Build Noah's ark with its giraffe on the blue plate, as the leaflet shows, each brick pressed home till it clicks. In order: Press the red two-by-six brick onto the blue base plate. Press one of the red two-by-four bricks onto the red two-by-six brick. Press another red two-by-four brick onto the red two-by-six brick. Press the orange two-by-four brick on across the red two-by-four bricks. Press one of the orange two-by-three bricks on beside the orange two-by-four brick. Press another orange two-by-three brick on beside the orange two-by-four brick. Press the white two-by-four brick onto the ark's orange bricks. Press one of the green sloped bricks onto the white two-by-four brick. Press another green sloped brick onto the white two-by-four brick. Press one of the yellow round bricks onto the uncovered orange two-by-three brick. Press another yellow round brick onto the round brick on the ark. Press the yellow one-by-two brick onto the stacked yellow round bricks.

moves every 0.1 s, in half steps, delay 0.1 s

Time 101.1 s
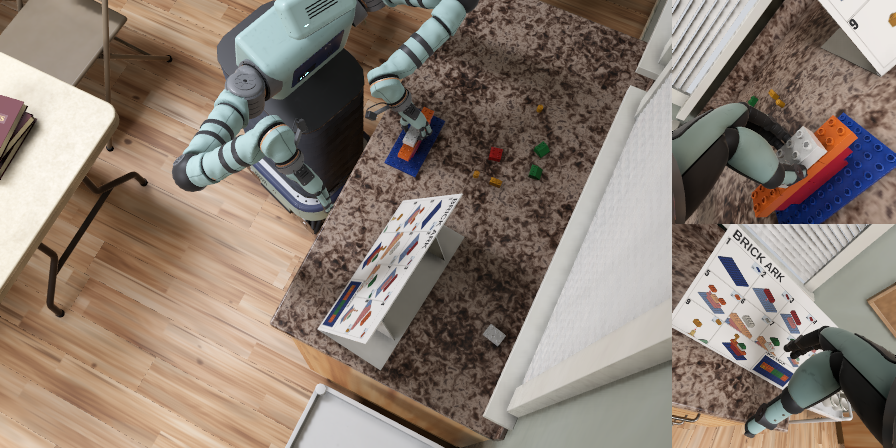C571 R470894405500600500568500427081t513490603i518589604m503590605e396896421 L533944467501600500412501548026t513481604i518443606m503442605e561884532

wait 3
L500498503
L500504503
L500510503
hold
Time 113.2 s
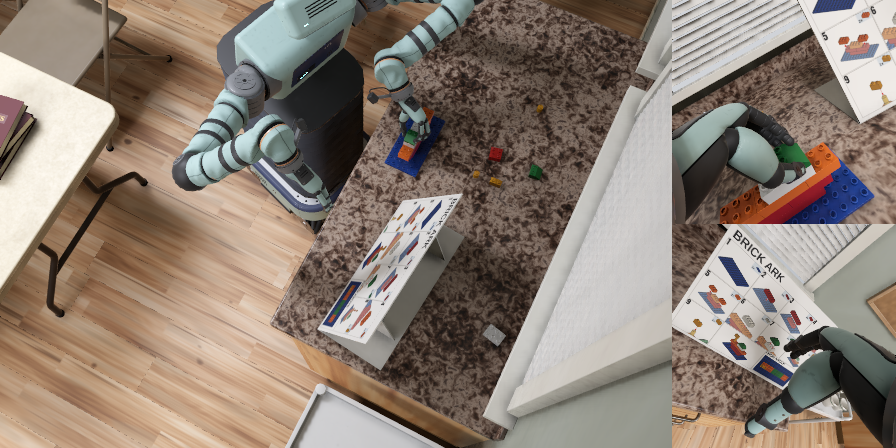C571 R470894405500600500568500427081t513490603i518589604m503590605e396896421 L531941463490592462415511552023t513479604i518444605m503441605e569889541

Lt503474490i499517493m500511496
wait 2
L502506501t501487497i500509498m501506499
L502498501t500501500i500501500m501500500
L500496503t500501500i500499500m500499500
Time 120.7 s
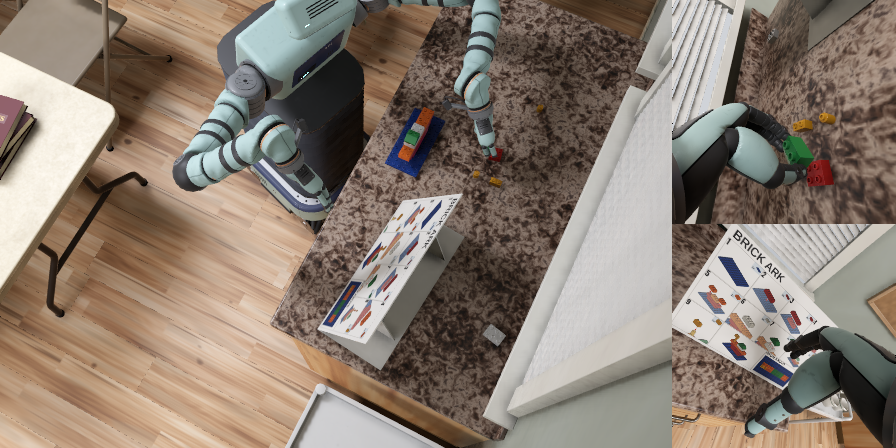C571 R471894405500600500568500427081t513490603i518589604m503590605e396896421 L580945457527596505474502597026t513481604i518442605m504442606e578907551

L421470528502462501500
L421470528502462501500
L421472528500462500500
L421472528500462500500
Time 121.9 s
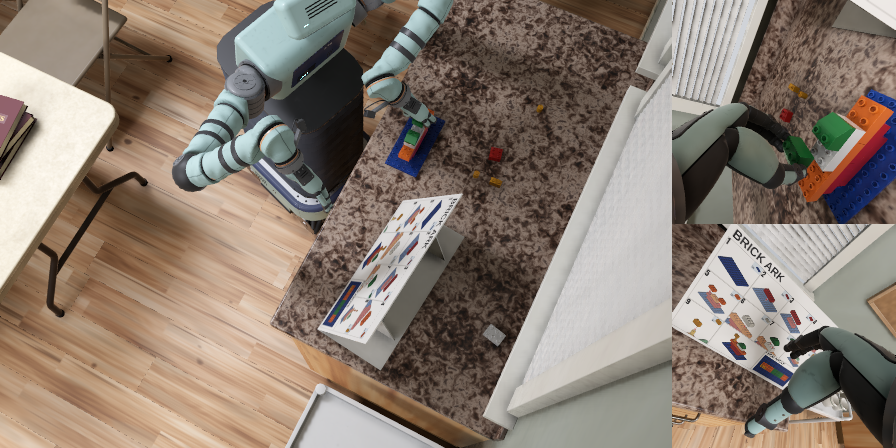C571 R470894405500600500568500427081t513490603i518589604m503590605e396896421 L536935472516596523413503549026t513481604i518442605m504442606e551871533

L495522494
L497512498
L497502500
hold
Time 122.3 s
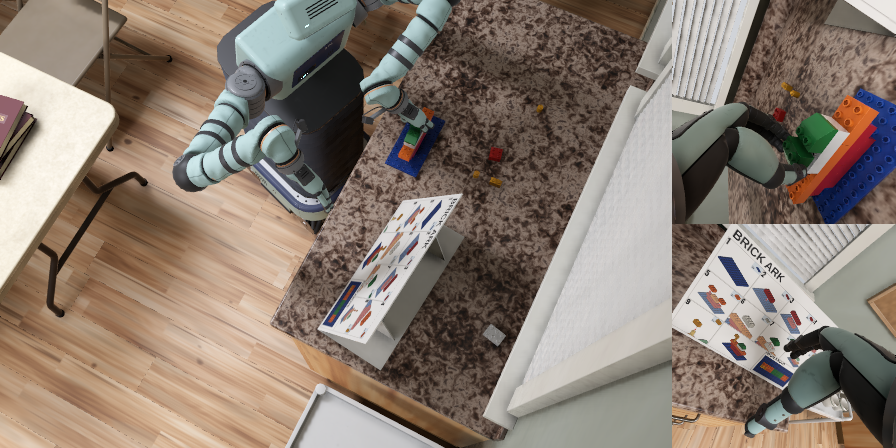C571 R471894405500600500568500427081t513490603i518589604m503590605e396896421 L535940470516596524413502549026t513481604i518442605m504442606e550873529

hold
hold
hold
L503496502
L504498501
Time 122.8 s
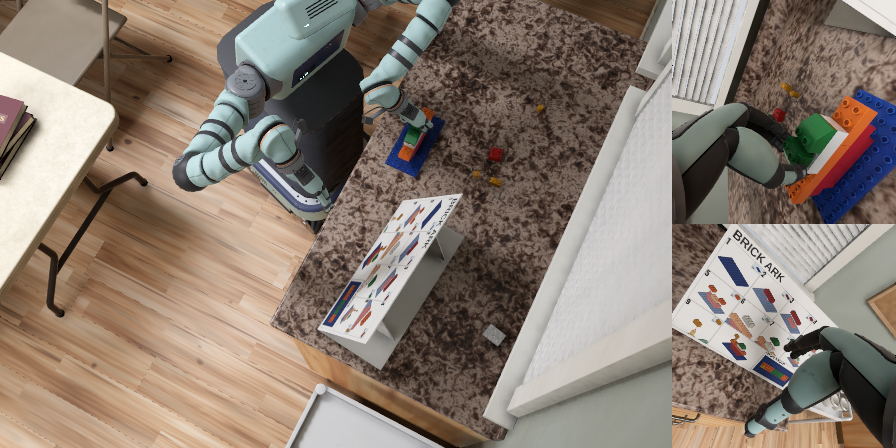C571 R470894405500600500568500427081t513490603i518589604m503590605e396896421 L535940470516596524413502549026t513481604i518442605m504442606e550873529

L503498502
hold
L500496503498498499500
hold
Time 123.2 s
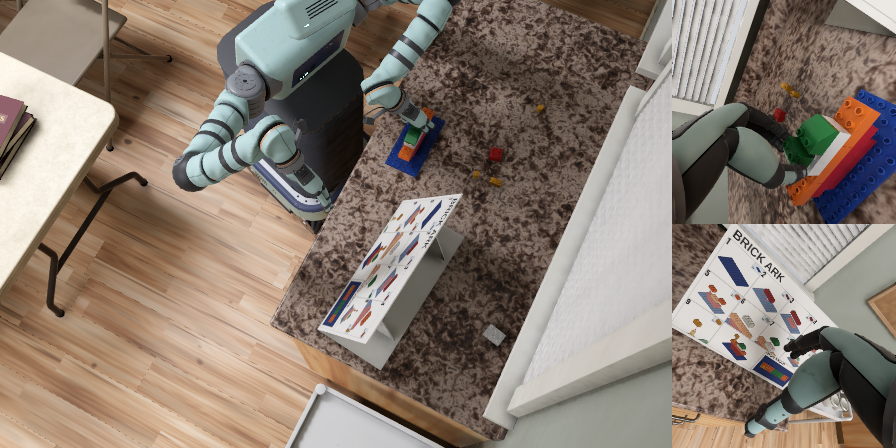C571 R470894405500600500568500427081t513490603i518589604m503590605e396896421 L536940470516596524413502549026t513481604i518442605m504442606e550873529

L499498502
L497500500
L497500498
L498502499
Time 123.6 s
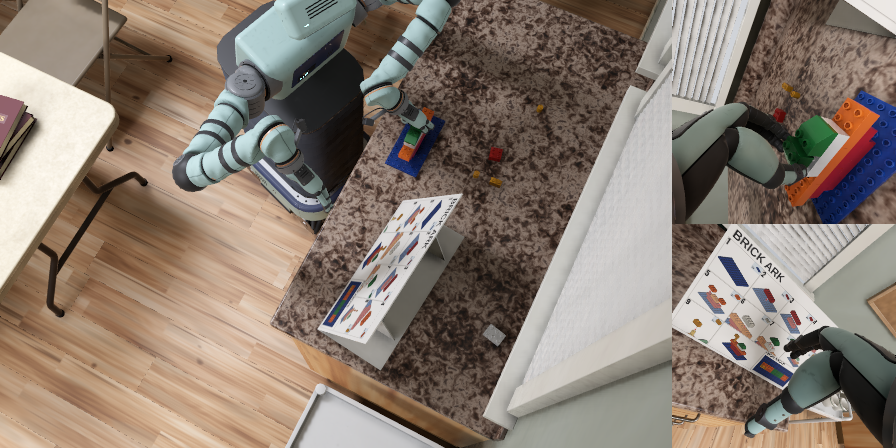C571 R470894405500600500568500427081t513490603i518589604m503590605e396896421 L535940470516596523413502549026t513481604i518442605m504442606e550873529

L499506502
L499506504
L499504504
hold
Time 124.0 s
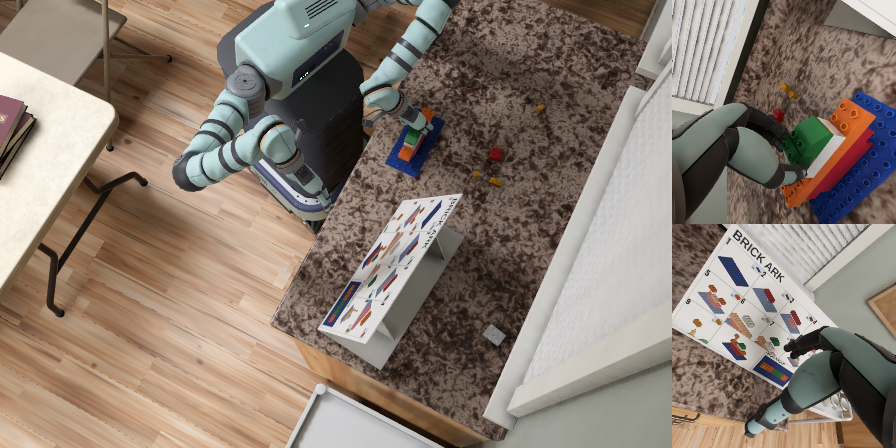C571 R470894405500600500568500427081t513490603i518589604m503590605e396896421 L535941469516596523413503549026t513481604i518442605m504442606e549874528

hold
L500506503t502477493i499514496m500509497
L499510504t503472490i499517494m500511496
L499512504
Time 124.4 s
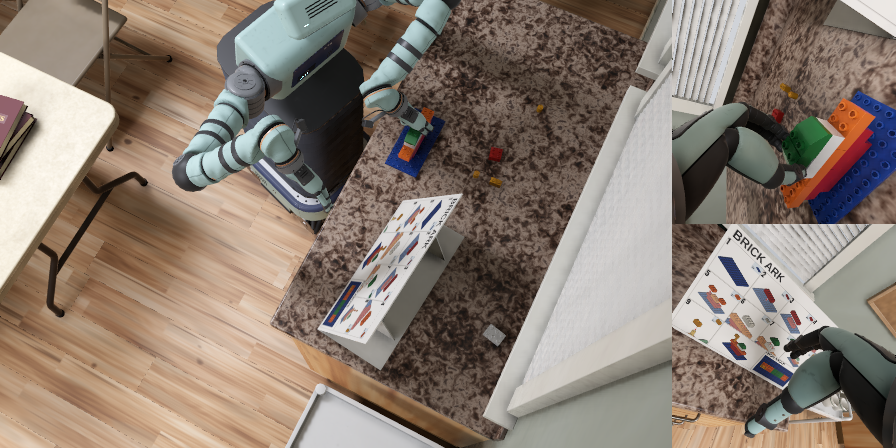C571 R470894405500600500568500427081t513490603i518589604m503590605e396896421 L535941469516596523413503549026t512481604i518442605m504442606e549874528

L500512503t503472490i500518494
L501512506
L501516506
hold
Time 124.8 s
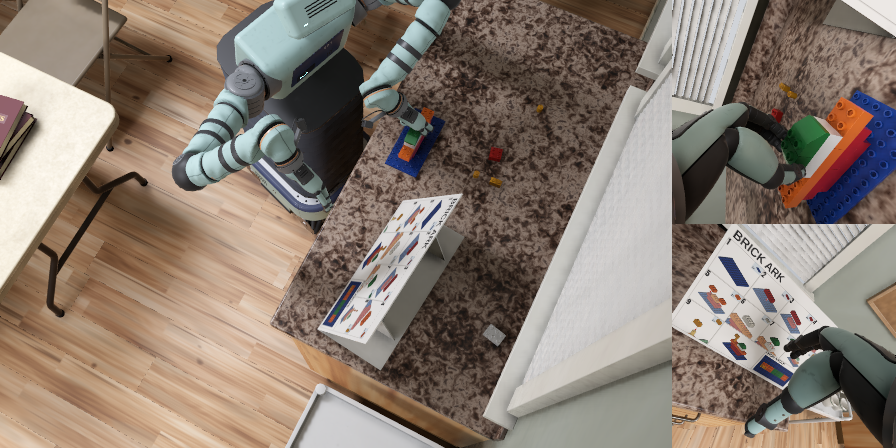C571 R470894405500600500568500427081t513490603i518589604m503590605e396896421 L535942469516596523413503548025t512480604i518442605m503442605e550874527

hold
L502506504t503479493i499514496m500508497
L502498504t501492498i500505499m500503499
L499498504t499500500i500499500m500499500
L499498504t500501500i500498500
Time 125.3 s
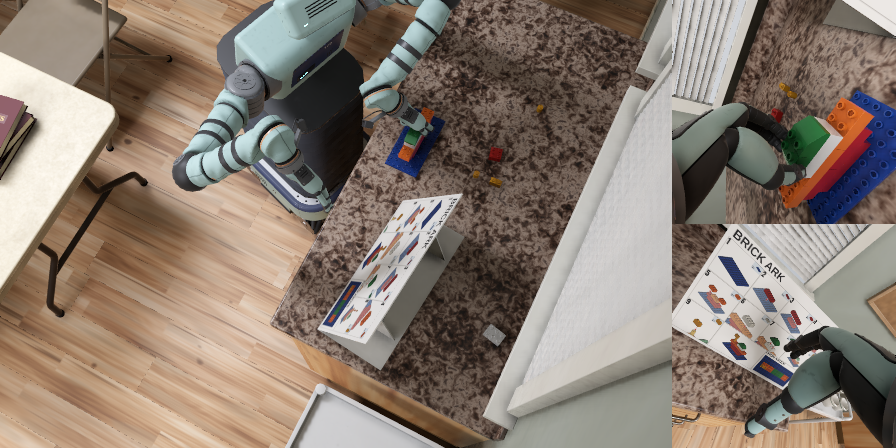C571 R470894405500600500568500427081t513490603i518589604m503590605e397896421 L535942469516596523413503548027t512481604i518442605m503442605e549874527

Lt500501500i500498500m500498500
L499492504t500501500i500498500m500497500
L499474504t500505500i500495500m500494500
L504456505t500508500i500492500m500492500
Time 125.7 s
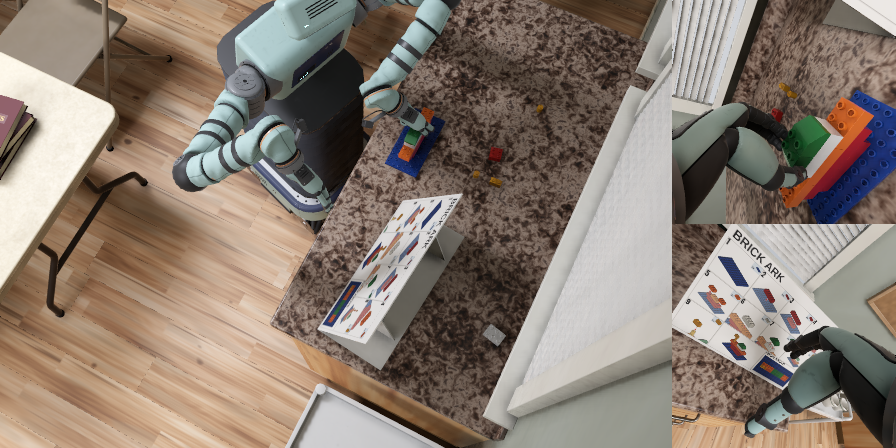C571 R470894405500600500568500427081t513490603i518589604m503590605e396896421 L535942469516596523413502548031t512483604i518440605m503440605e549874528

L529454511496502502500t501506500
L556460518495504504500e550514548
L582484526495508504500
L598508531492510504500
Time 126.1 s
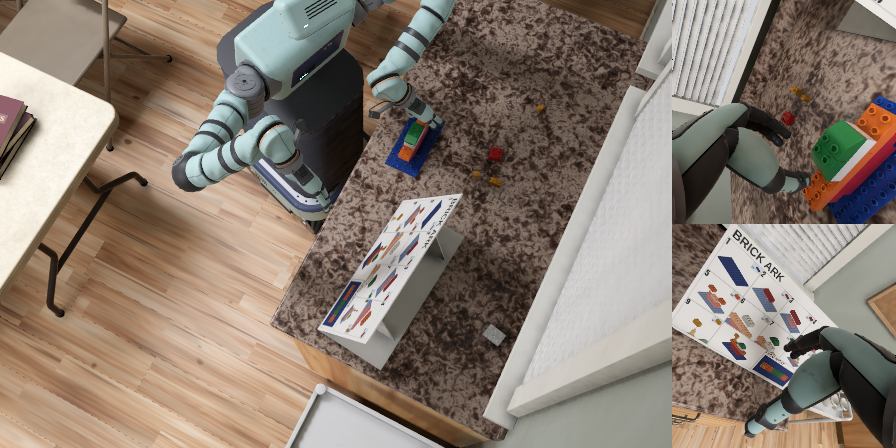C571 R470894405500600500568500427081t513490603i518589604m503590605e396896421 L541933471515597521413502550045t512490604i518432605m503432605e554873535

L603520531494510505500
L601524530494510505500
L600526532492510504500
L600528532492510504500
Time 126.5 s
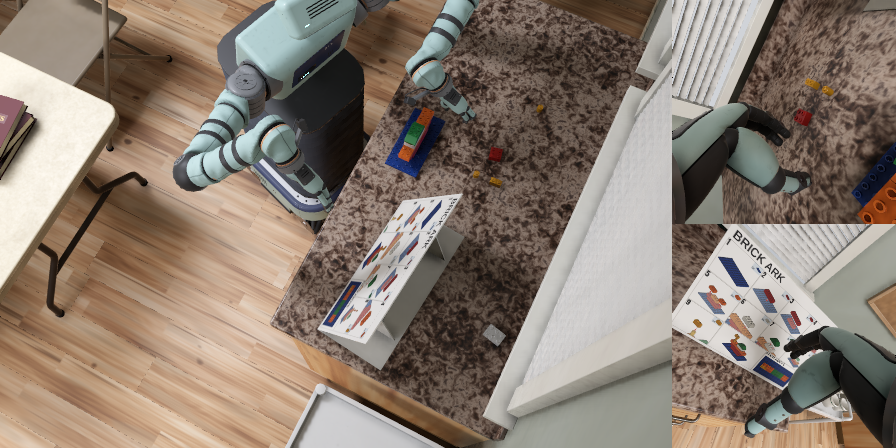C571 R471894405500600500568500427081t513490603i518589604m503590605e396896421 L564937477512598515418501557046t513490604i518432605m503431605e570884552

L600530532494510505500
L600530529494510505500
L600530529494510505500
L600530529494510505500
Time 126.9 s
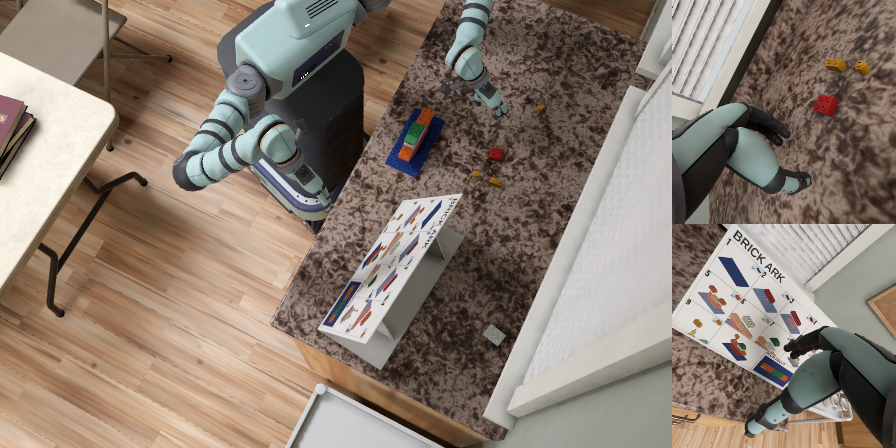C571 R471894405500600500568500427081t513490603i518589604m503590605e396896421 L586944483508599509422500563046t513490604i518432605m503431605e577896568

L598528531492510504500
L598526531492512504500
L594522527494512505500
L583516525494510505500
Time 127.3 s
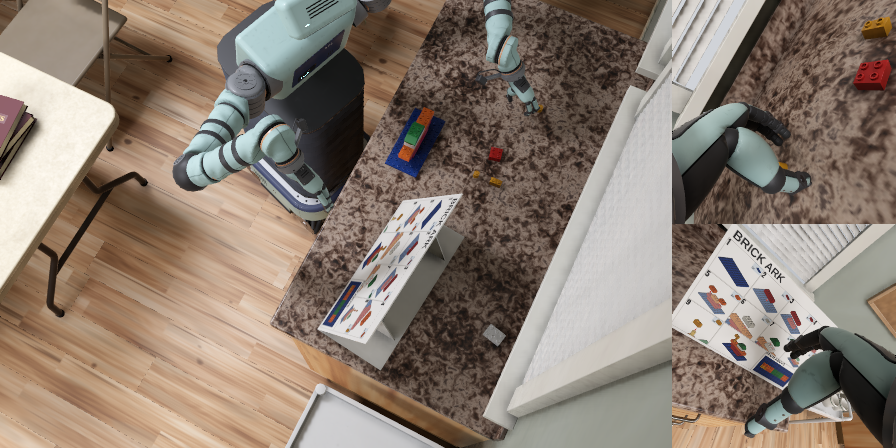C571 R471894405500600500568500427081t513490603i518589604m503590605e396896421 L606950488505600504427500568046t513490604i518432605m503431605e578904578

L560510518495508504500
L538504512496506502500
L518500506
hold
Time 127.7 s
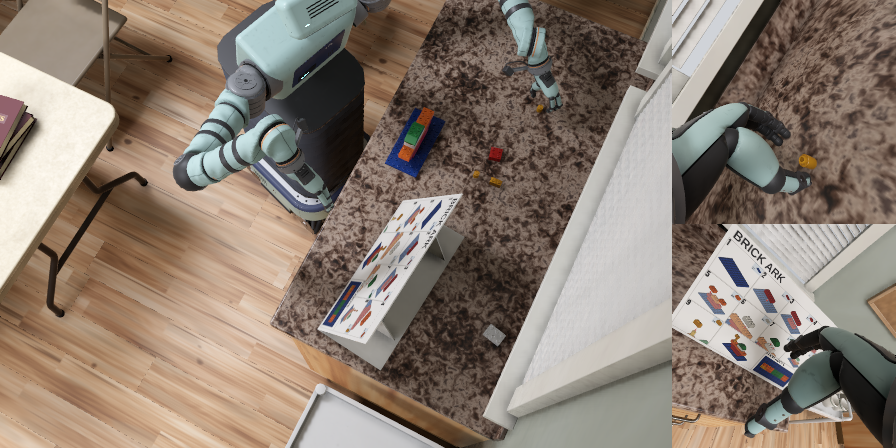C571 R471894405500600500568500427081t513490603i518589604m503590605e396896421 L622954493501600500432500573046t513490604i518432605m503431605e579908579

L497496500500500500500
hold
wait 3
L496496499
hold
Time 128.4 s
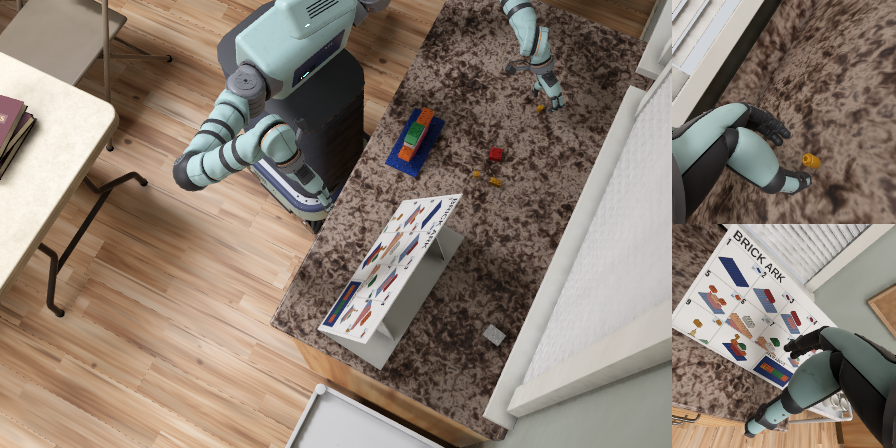C571 R471894405500600500568500427081t513490603i518589604m503590605e396896421 L624954493500600500432500574046t513490604i518432605m503431605e579908579

hold
L496498502
hold
hold
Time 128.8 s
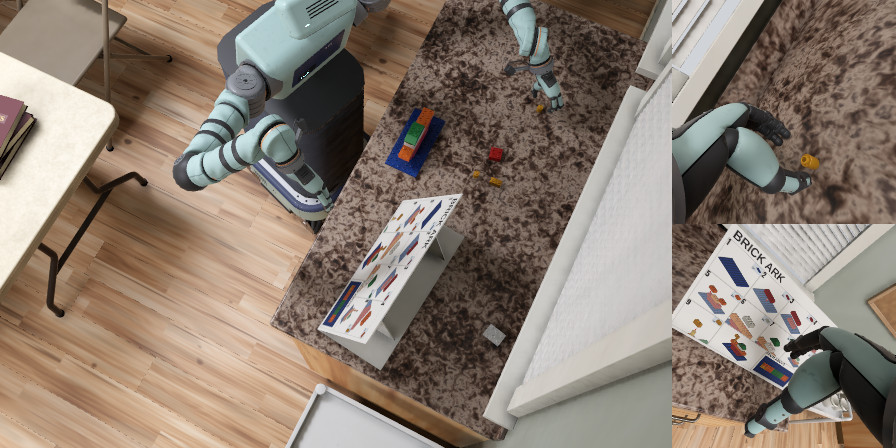C571 R471894405500600500568500427081t513490603i518589604m503590605e396896421 L623954493500600500432500574046t513490604i518432605m503431605e579908579

L497510500t500494500i500505500m500505500
L497524500
L497528500i500505500m500505500
L498526503t500496500i500505500m500505500
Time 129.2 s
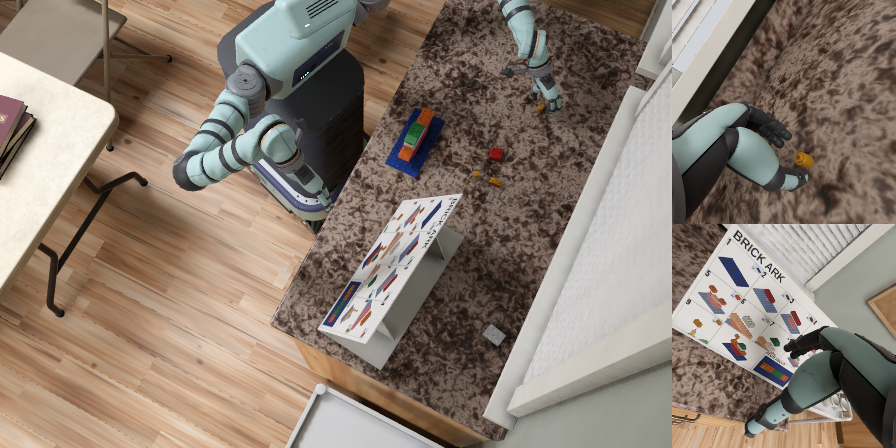C571 R471894405500600500568500427081t513490603i518589604m503590605e396896421 L623958493500600500432500574037t513485604i518436605m503436605e579909579

L499518502t500497500i500505500m500505500
L499508502t500497500i500505500m500505500
Lt500497500i500505500m500506500
Lt500496500i500505500m500506500
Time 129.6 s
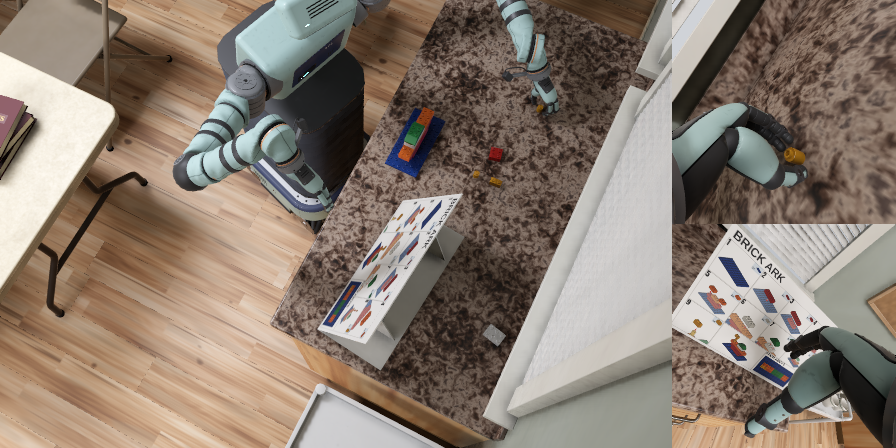C571 R471894405500600500568500427081t513490603i518589604m503590605e396896421 L623962493500600500432500574028t513482604i518442605m503441605e580911579

Li500505500m500506500
Lt500496500i500505500m500506500
Lt500496500i500505500m500506500
L497498500t500496500i500505500
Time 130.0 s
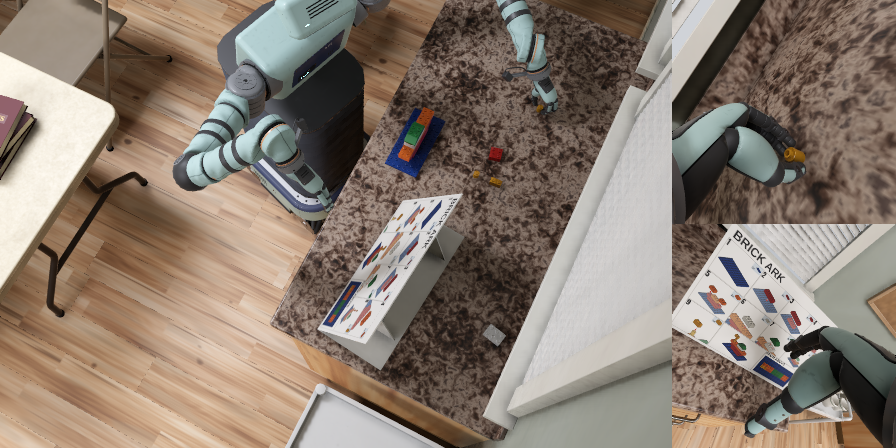C571 R471894405500600500568500427081t513490603i518589604m503590605e396896421 L623962493500600500432500574017t513478604i518448605m503449606e580911579

Lt500496500
L499496502t500496500
L499486502t500498499i500502499m500502499
L498474503t500492497i499506497m500504498
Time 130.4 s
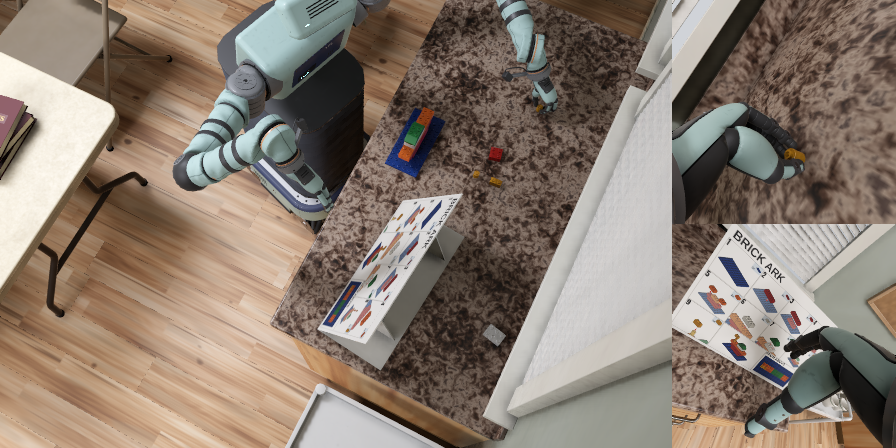C571 R471894405500600500568500427081t513490603i518589604m503590605e396896421 L623961493500600500432500574011t513475605i518451606m503452606e580911579

L498464503t501486495i499510496m500506497e499484494
L497460500t501485495i499510496
L497468500
L499482502m501505498
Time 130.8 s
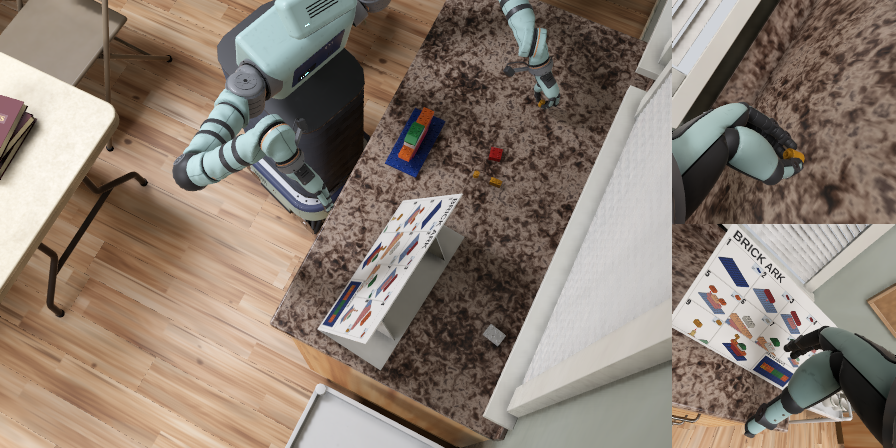C571 R471894405500600500568500427081t513490603i518589604m503590605e396896421 L623954493500600500432500574008t513474604i518453605m503453605e579908579

L499490502
hold
hold
hold
L477496498500502500500
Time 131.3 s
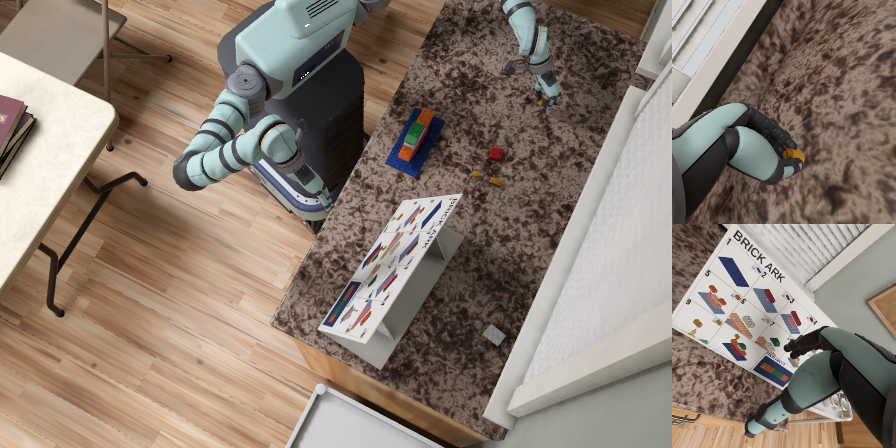C571 R471894405500600500568500427081t513490603i518589604m503590605e396896421 L623953493500600500432500574008t513473604i518452605m503453605e579907579

L452492495500504500500
L429486493
L408482491500504500500
L397480490500504500500
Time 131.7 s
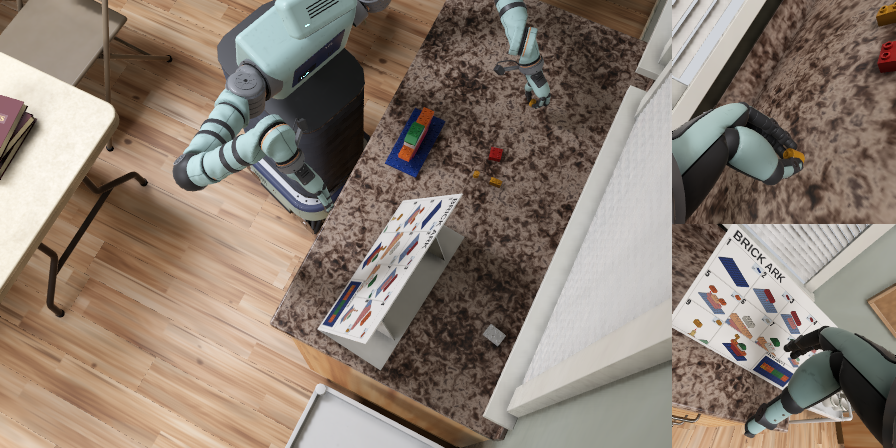C571 R471894405500600500568500427081t513490603i518589604m503590605e396896421 L614952492500600500434500575008t513473604i518452605m503453605e578905581

L395478489500504500500
L396478487500504500500
L394478486500504500500
L393476488500504500500
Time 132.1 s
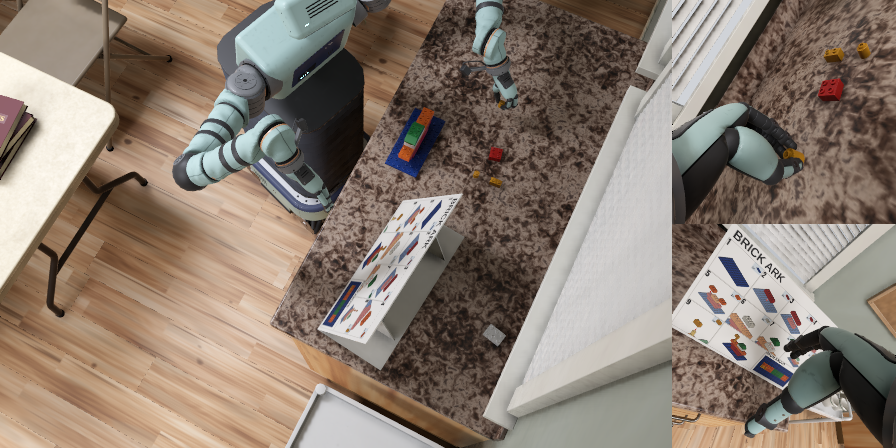C571 R471894405500600500568500427081t513490603i518589604m503590605e396896421 L591948489502600500436501577008t513473604i518453605m503453605e577902582

L395474489500504500500e496472470
L395476489500504500500
L395478489502504501500
L396480487502504501500
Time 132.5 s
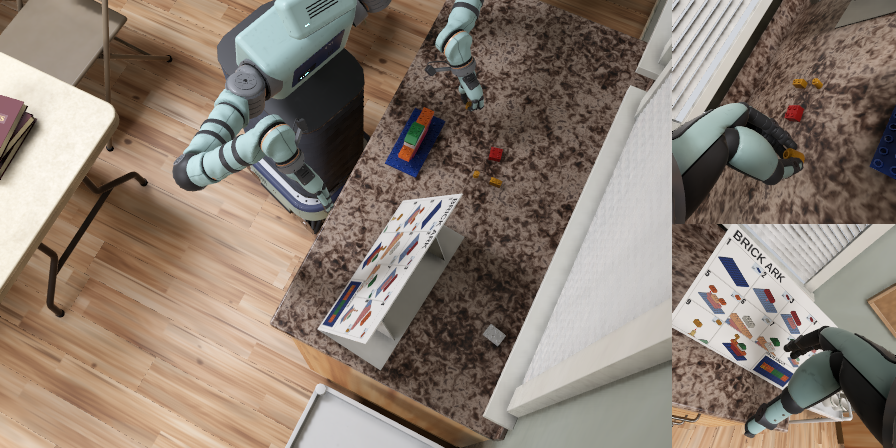C571 R471894405500600500568500427081t513490603i518589604m503590605e396896421 L568943486503600499438502579008t513473604i518453605m503453605e576897576

L398484489500504500500
L408492491499504502500
L424500493499504502500
L453512496
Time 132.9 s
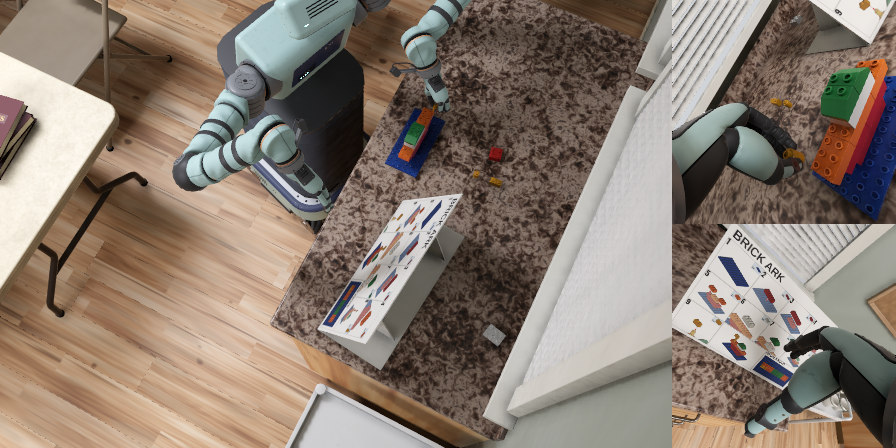C571 R470894405500600500568500427081t513490603i518589604m503590605e396896421 L546940483503600499440502580008t513473604i518453605m503453605e574890564

L483520500
L498514503
hold
hold
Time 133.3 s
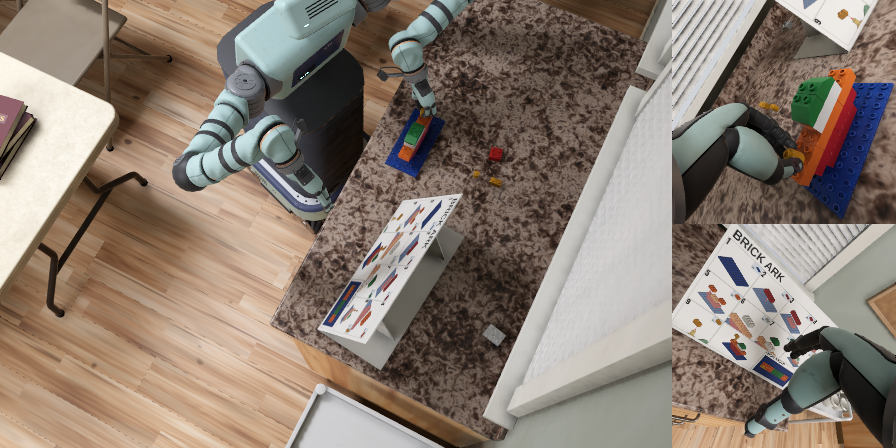C571 R470894405500600500568500427081t513490603i518589604m503590605e396896421 L540944483502600499441502581008t513473604i518453605m503453605e573889559

L499496502
hold
L499498502503500500500
L500500503
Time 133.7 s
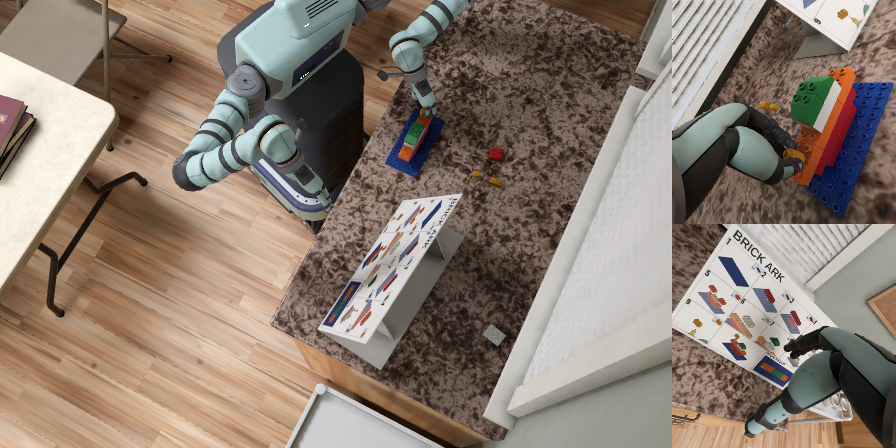C571 R470894405500600500568500427081t513490603i518589604m503590605e396896421 L540944483502600499441502581008t513473604i518453605m503453605e574890559

L500506503
L500510503
L499506502
L499502502
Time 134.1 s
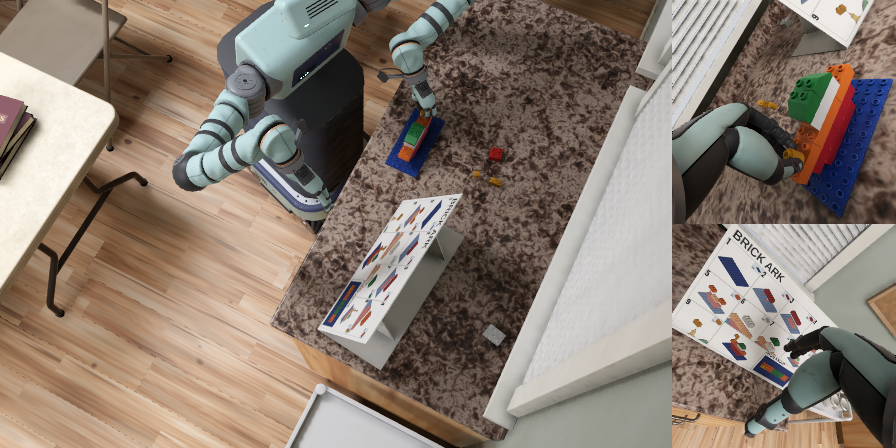C571 R470894405500600500568500427081t513490603i518589604m503590605e396896421 L540945483502600500441501581008t513473604i518453605m503453605e574890558

hold
hold
L500502503
L500506503
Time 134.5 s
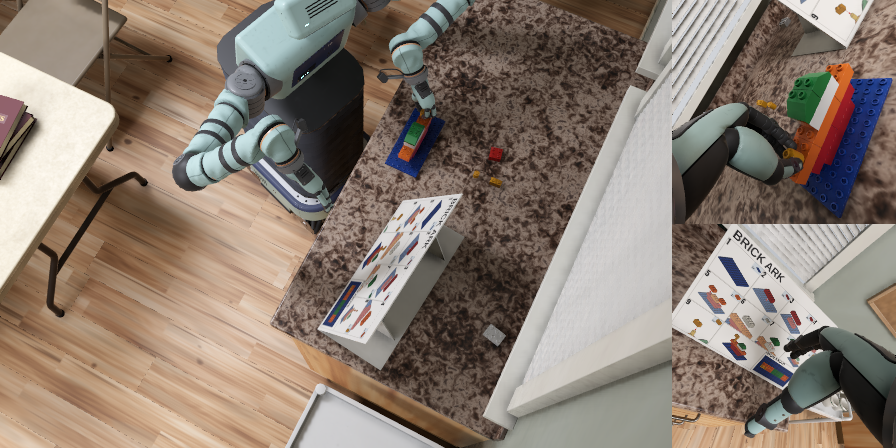C571 R470894405500600500568500427081t513490603i518589604m503590605e396896421 L540946483503600500441501581008t513473604i518453605m503453605e574890558

L500506503
L499506502
L499506502
hold
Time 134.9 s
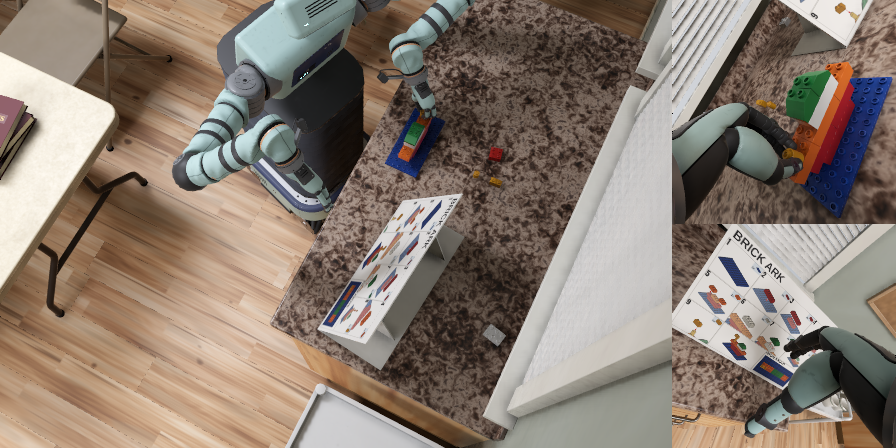C571 R470894405500600500568500427081t513490603i518589604m503590605e396896421 L540946483503600500441501581008t512473604i518453604m503453605e574891557

hold
L500500503t501493498i500504499m500503499
L500496503t500499500i500500501m500500501
Lt500501500i500499500m500499500
L499496502t500501500i500499500m500498500
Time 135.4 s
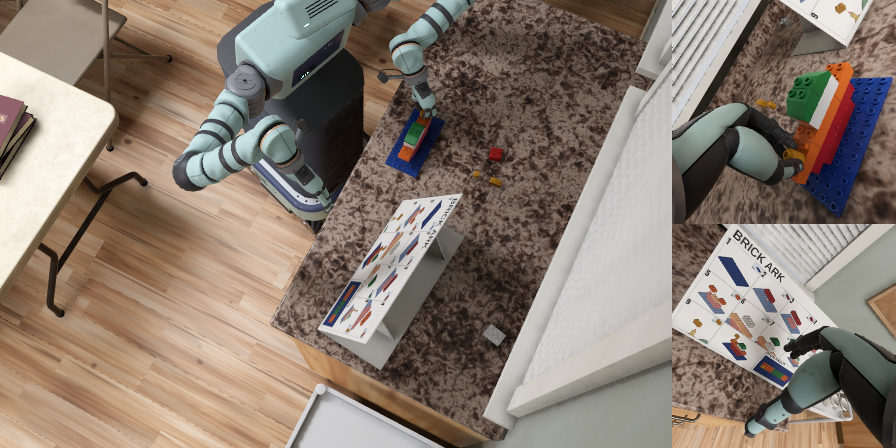C571 R471894405500600500568500427081t513490603i518589604m503590605e396896421 L540946483502600500441501581010t513475604i518452605m503453606e574890558

Lt500502499i500498499m500497499
L499492504t500502500i500497500m500497500
L499476504t500509500i500490500m500488500
L501460498i500488500m500488500
L513464485500504500500t500505501i500491500
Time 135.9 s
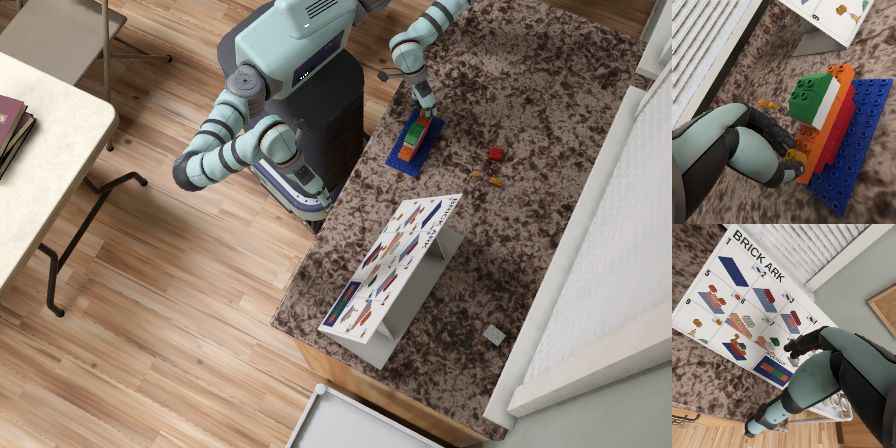C571 R471894405500600500568500427081t513490603i518589604m503590605e396896421 L540944483502600500441501581019t512479604i518447605m503447605e573889558

L532478469500508500500i500495500m500496500
L550502450500512500500
L562520434499516502500
L568530428499518502500
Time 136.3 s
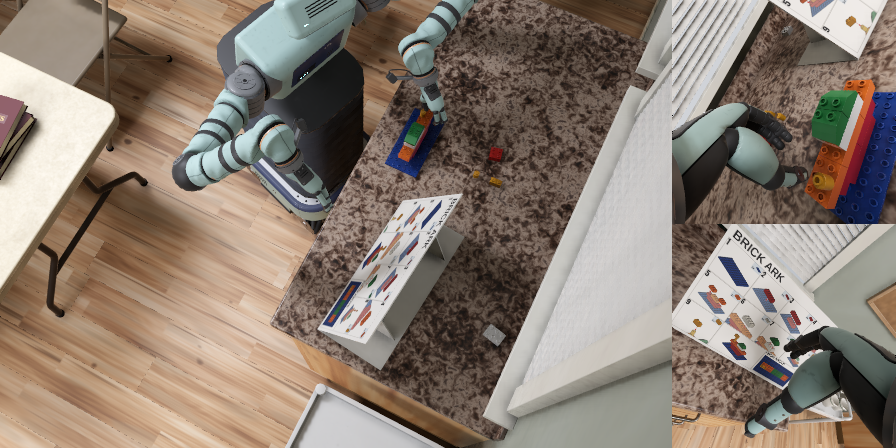C571 R470894405500600500568500427081t513490603i518589604m503590605e396896421 L547940475502600501446500584033t512484605i518438605m503438605e574891558

L570532429497518500500
L568534428497516500500
L567534430497516500500
L562530434497516500500
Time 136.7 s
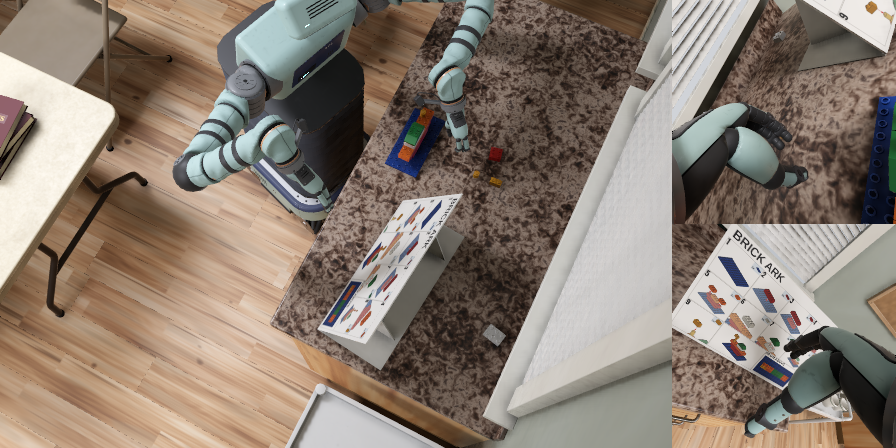C571 R471894405500600500568500427081t513490603i518589604m503590605e396896421 L562947459501600501457499590033t512484605i518438605m503438605e577903550

L556526442498516499500
L543516457498514499500
L527508472497510500500
L514504488
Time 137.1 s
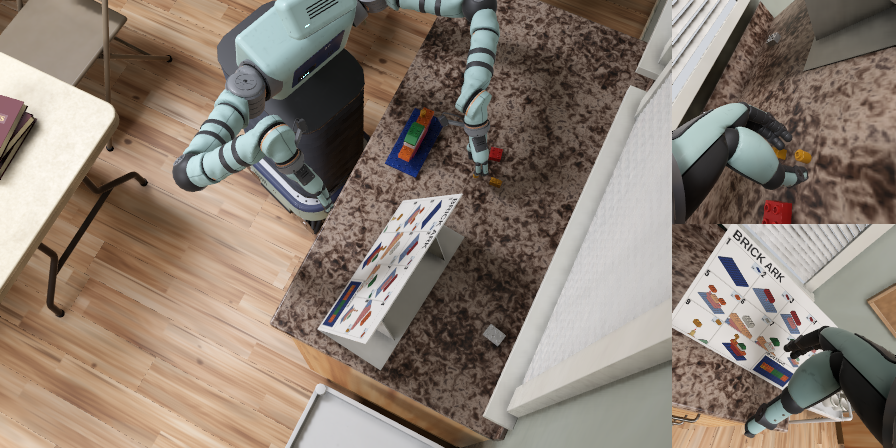C571 R471894405500600500568500427081t513490603i518589604m503590605e396896421 L574953446500600501469499595033t512484605i518438605m503438605e576911542

L501498498498502499500
hold
hold
L500498503
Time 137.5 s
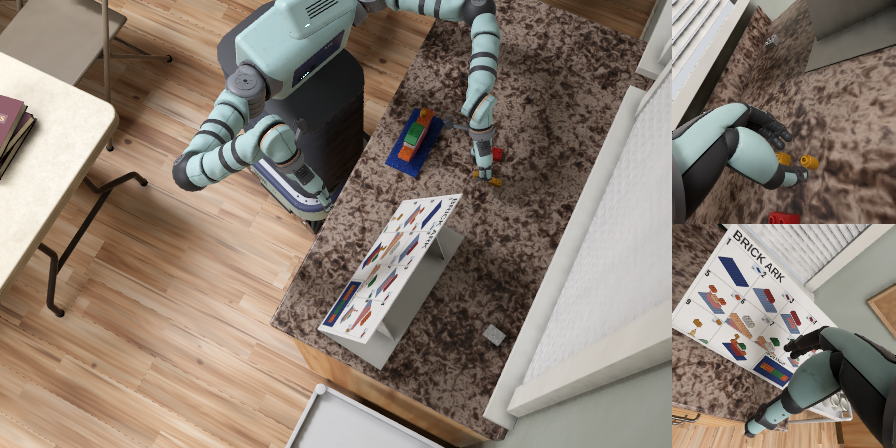C571 R470894405500600500568500427081t513490603i518589604m503590605e396896421 L576954444500600500471500596033t512484605i518438605m503438605e576912540

hold
L502498504
L502498504
hold
hold
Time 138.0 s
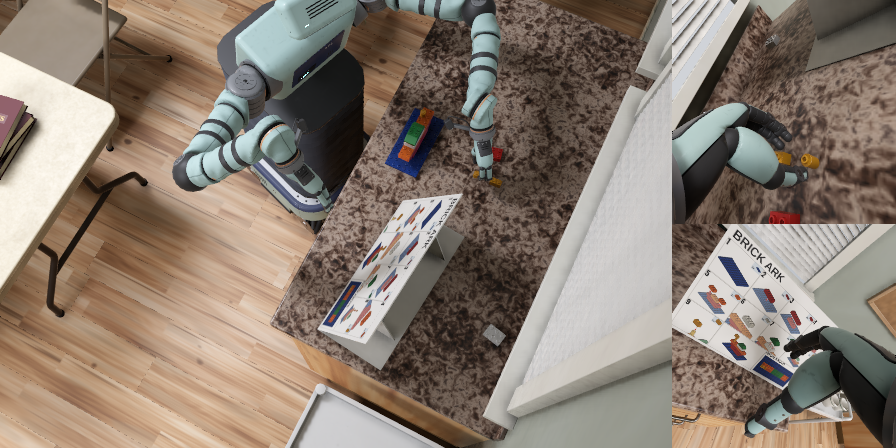C571 R470894405500600500568500427081t513490603i518589604m503590605e396896421 L576954444500600500471500596033t512484605i518438605m503438605e576913540

L498510503t500495500i500502500m500503500
L496524502t500493500i500504500m500505500
L498530503
L498528503t500494499i500504500m500505500
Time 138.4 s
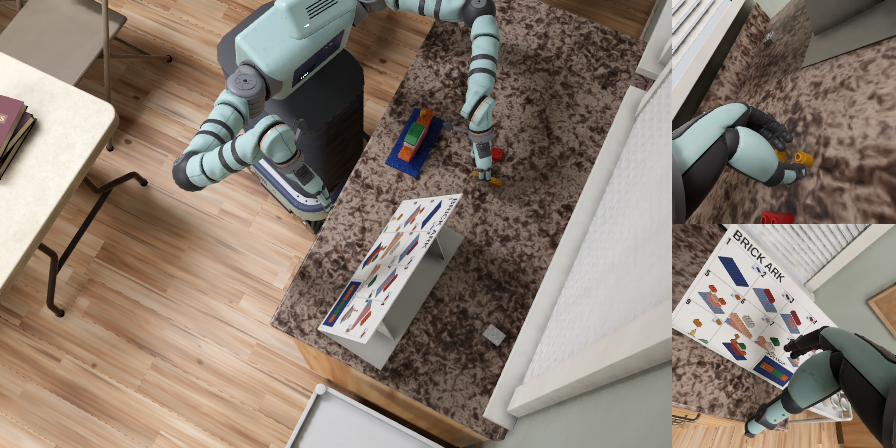C571 R470894405500600500568500427081t513490603i518589604m503590605e396896421 L576958444500600500471500596026t512479605i518440605m503441605e576914540

L498518503t500495500i500504500m500505500e500506497
L499506502m500505500
L500500503t500497500i500504500m500505500
Lt500495500i500504500m500505500
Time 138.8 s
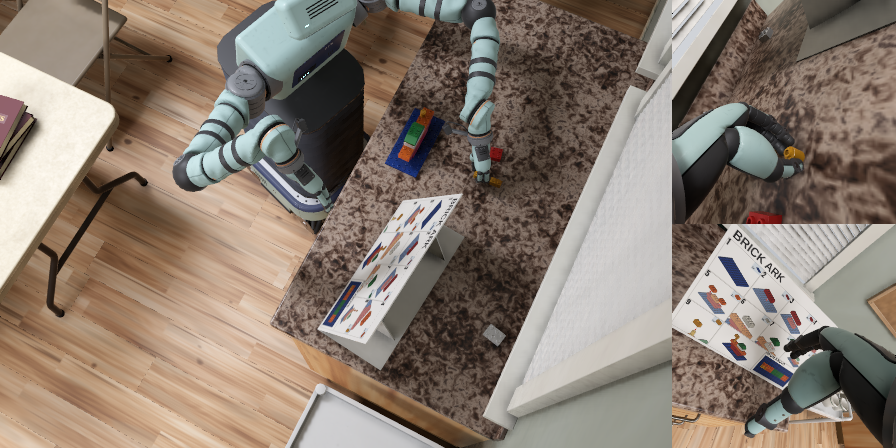C571 R470894405500600500568500427081t513490603i518589604m503590605e396896421 L576962444500600500471500596015t513474605i518445605m503447605e576916540

Li500504500m500504500
Lt500500499i500504500m500501500
L498486503t500496499i500501500m500501500
L498476503t501490496i499504498m500503498
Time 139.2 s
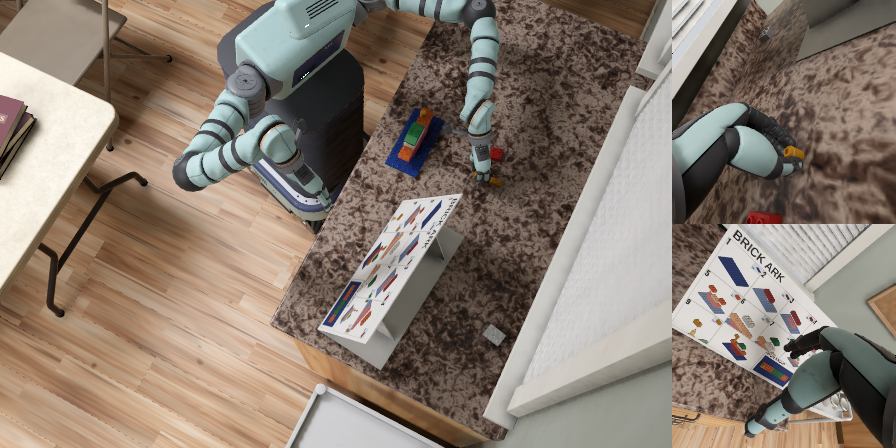C571 R470894405500600500568500427081t513490603i518589604m503590605e396896421 L576962444500600500471500596011t513473605i518448605m503450606e577916540

L499464502t502484495i499507497m501505498
L499458502t501489496i499506498m501504498
L500468503t501490497
L500482503i500507498m500504498
